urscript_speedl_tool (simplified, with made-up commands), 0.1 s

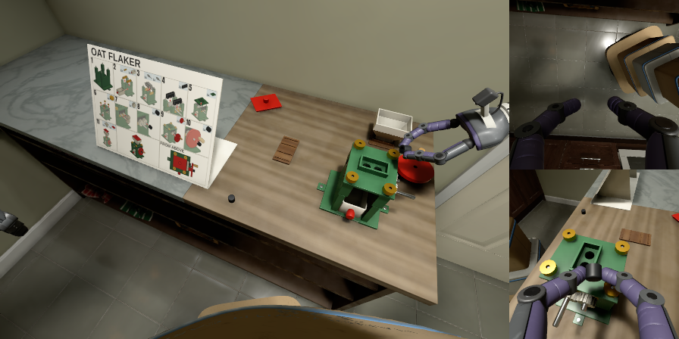R 329 374 332, -81 59 6, 12 5 99, 12, tips 0 -15 146, 0 14 146. L -363 316 137, 0 100 0, 95 0 -30, 30, tips 0 24 146, 0 -23 146. Base. Camera 572, 0 80 60, 100 0 0

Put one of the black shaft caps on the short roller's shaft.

right: speedl(in_tool([-0.071, -0.040, -0.081, 0.14, 0.07, 0.61]), a=5)
right: rq_move(254)
right: set_thumb([0.000, 0.000, 0.000])
right: set_index([0.000, 0.000, 0.000])
left: speedl(in_tool([0.000, 0.000, 0.000, 0.00, 0.00, 0.00]), a=5)
left: rq_move(195)
left: set_thumb([0.000, 0.000, 0.000])
left: set_index([0.000, 0.000, 0.000])
set_base([0.000, 0.000, 0.00])
